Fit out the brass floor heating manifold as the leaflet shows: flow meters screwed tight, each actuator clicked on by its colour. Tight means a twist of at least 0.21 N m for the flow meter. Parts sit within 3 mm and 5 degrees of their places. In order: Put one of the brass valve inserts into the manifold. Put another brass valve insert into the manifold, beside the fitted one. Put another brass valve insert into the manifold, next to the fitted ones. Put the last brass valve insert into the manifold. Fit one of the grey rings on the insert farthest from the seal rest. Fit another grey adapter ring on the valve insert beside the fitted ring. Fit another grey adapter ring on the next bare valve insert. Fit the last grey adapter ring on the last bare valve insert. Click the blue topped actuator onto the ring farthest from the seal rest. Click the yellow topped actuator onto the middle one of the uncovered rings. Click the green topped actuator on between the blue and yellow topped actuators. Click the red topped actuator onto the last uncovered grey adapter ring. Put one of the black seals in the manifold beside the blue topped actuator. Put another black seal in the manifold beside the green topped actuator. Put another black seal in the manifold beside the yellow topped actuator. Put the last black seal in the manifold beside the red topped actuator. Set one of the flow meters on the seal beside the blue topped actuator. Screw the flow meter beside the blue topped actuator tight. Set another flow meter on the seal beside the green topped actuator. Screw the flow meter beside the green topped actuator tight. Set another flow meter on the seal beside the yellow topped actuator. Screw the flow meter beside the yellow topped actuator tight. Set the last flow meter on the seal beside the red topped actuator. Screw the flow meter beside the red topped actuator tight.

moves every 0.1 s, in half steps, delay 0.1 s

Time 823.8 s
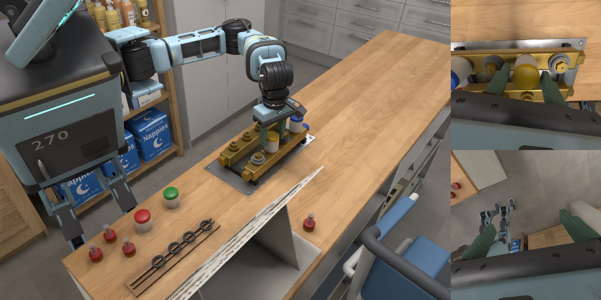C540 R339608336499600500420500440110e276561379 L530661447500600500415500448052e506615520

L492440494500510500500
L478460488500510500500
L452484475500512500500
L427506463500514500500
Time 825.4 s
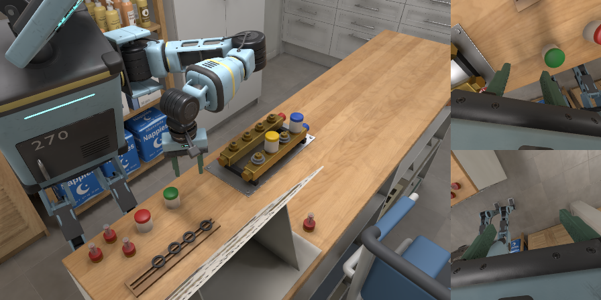C540 R339608336499600500420500440110e276561379 L466668414501600500401501487052e514610474

L442528471500512502500e489504434
L468528484500508502500
L488520494498504500500
L496512498
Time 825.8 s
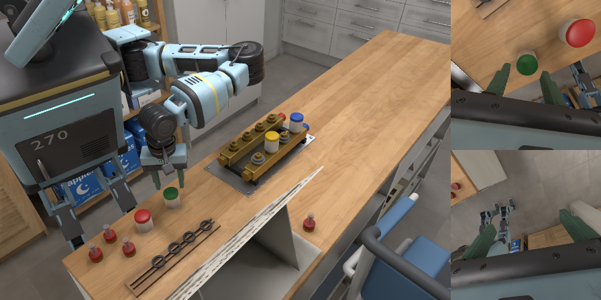C540 R339608336499600500420500440110e276560379 L458674409500600500400500493052e512611463

hold
hold
hold
L500526500
L500552500
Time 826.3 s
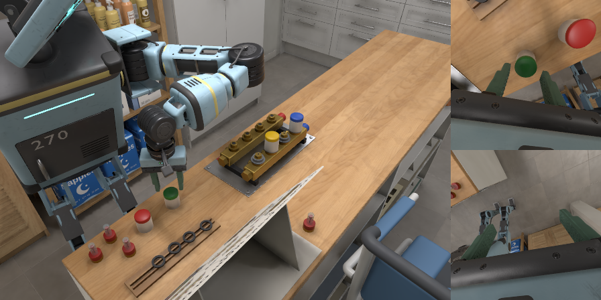C540 R339608336499600500420500440110e276560379 L458675409500600500400500493052e512613463

L500554500
L500538500
L500520500
hold
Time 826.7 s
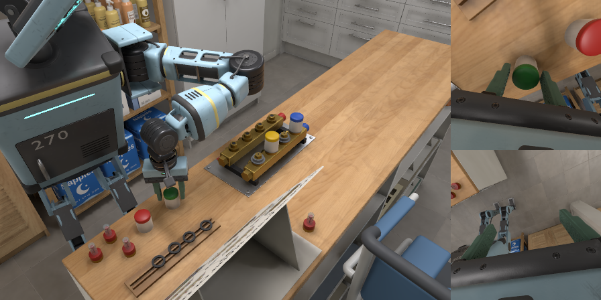C540 R339608336499600500420500440110e276560379 L457685409500600500400500493052e512618462

hold
L500500500500500500460
L500500500500500500460
L500500500500500500460
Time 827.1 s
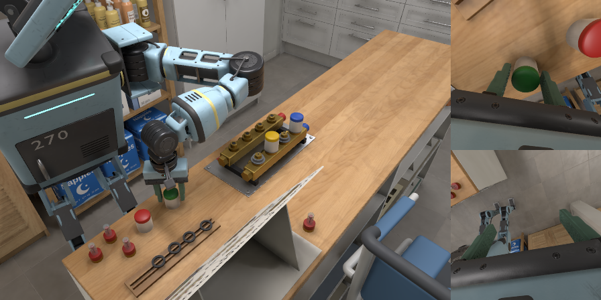C540 R339608336499600500420500440110e276560379 L457685409500600500400500493042e512618462

L500500500500500500490
L500500500500500500490
L500500500500500500490
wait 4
L502468502
L510436506
L534424521
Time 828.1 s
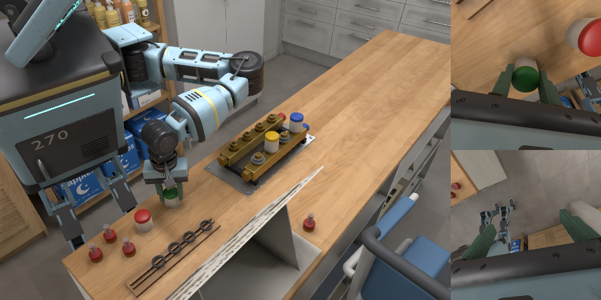C540 R339608336499600500420500440110e276560379 L458680409500600500400500493041e512614464

L557430535e513462578
L575440545e510470598
L583450549
L589460551502502500500
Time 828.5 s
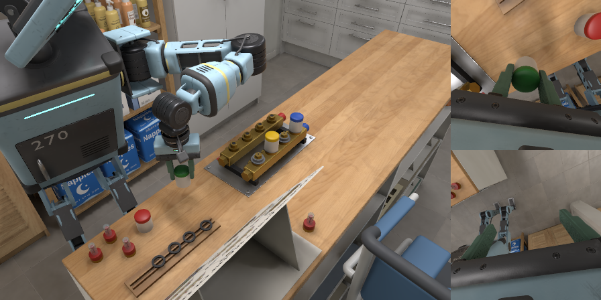C540 R339608336499600500420500440110e276560379 L473665418500600499400500493041e514609484

L591468553
L591468553500500500500
L591468553
L591470555
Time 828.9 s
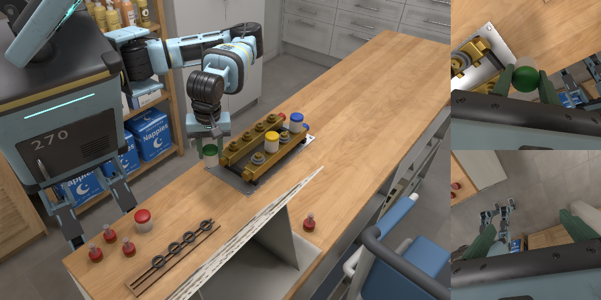C540 R339608336499600500420500440110e276560379 L491659429500600499400500494041e512611505

L591470553
L591470553
L591470553
L591472553
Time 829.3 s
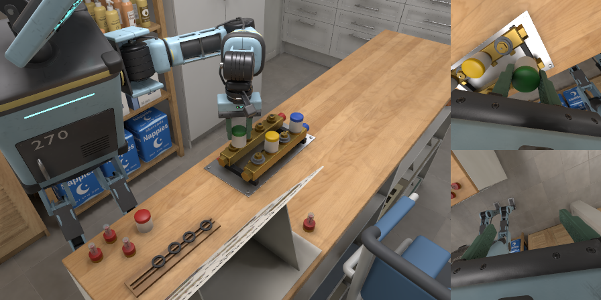C540 R339608336499600500420500440110e276560379 L510652441500600500400500494041e507612517

L591474553
L593482553
L591494553500502498500
L577516545
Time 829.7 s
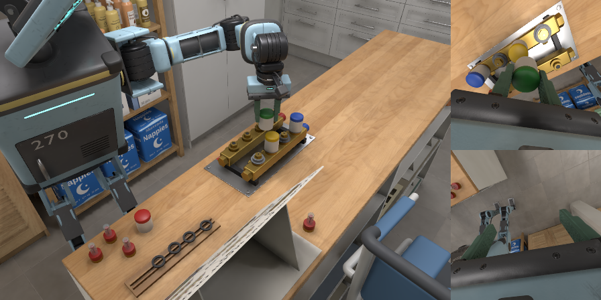C540 R339608336499600500420500440110e276560379 L530648453499600500400499494041e505614523

L559538535
L532552518
L510552504
L502534500
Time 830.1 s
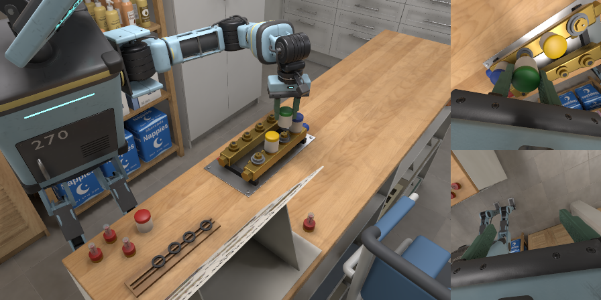C540 R339608336499600500420500440110e276560379 L541656459500600500400500495041e504615525

L500516498500500500500
hold
hold
hold
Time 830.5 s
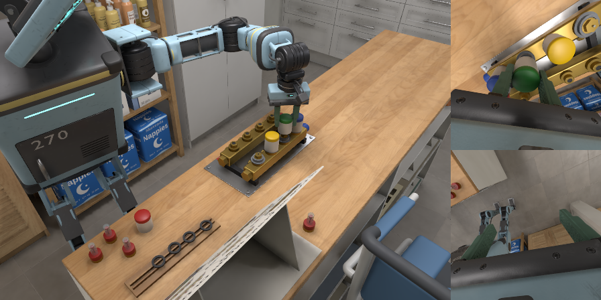C540 R339608336499600500420500440110e276560379 L541659459500600500400500495041e504615525

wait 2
L500506500
L500512500
L500518502
L500520502
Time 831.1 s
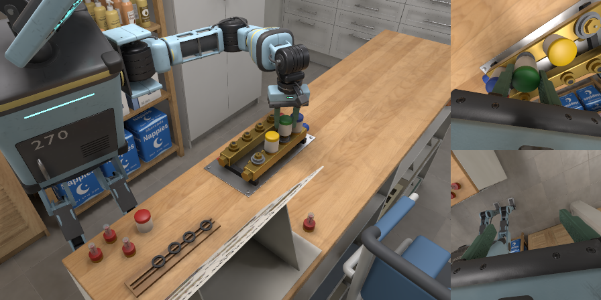C540 R339608336499600500420500440110e276560379 L541662459500600500400500495041e503616525

L500522500
L500522500
L500514500
hold
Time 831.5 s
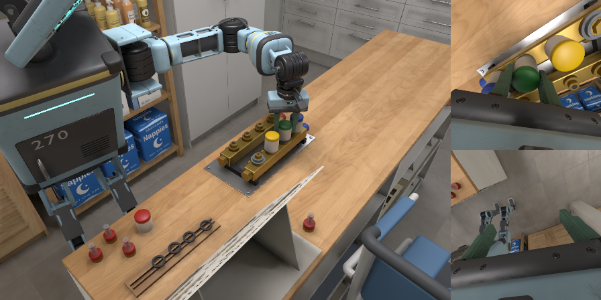C540 R339608336499600500420500440110e276560379 L541666459500600500400500495041e503616526

hold
hold
L500506500
L500514500
L500518500
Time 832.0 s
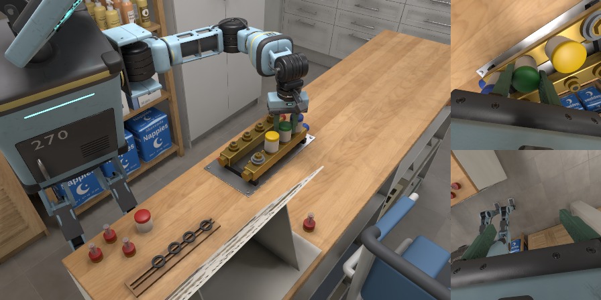C540 R339608336499600500420500440110e276560379 L541666459500600500400500495041e503616526

L500524500
hold
hold
L500514502
L500504502
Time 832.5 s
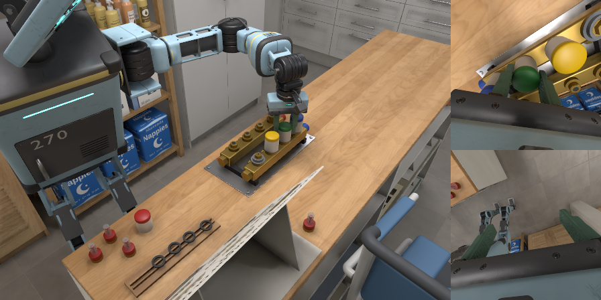C540 R338608336499600501420500440110e276560379 L541667459501600500400501495041e503616526

L500496502
L500492500
L500490500
hold
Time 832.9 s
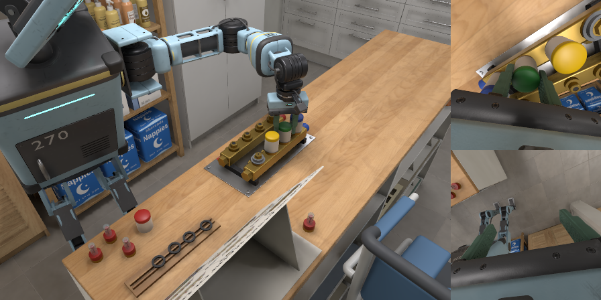C540 R339608336499600500420500440110e276560379 L541667459501600500400501495041e503616526

hold
L500490500500500502511
hold
hold
hold
